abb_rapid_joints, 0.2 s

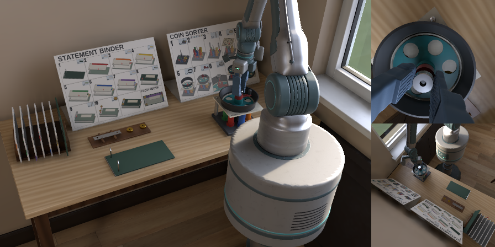R joints 13 33 123 1 23 129, 464 -96 153, 0 1 -100, 61 -79 0, 26. Torso joints 248. Base. Camera -825 689 1076, 74 -32 -59, -37 -93 3
MoveAbsJ [12.8,33.4,123.4,1.2,22.9,128.7], vmax, fine, tool0;
g_MoveTo 26.4;
Set_torso [248.3];
Set_base [0.0,0.0,0.0];

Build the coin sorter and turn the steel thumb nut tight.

MoveAbsJ [13.2,33.0,124.2,0.2,22.7,153.2], vmax, fine, tool0;
g_MoveTo 20.9;
Set_base [0.1,-0.1,0.0];
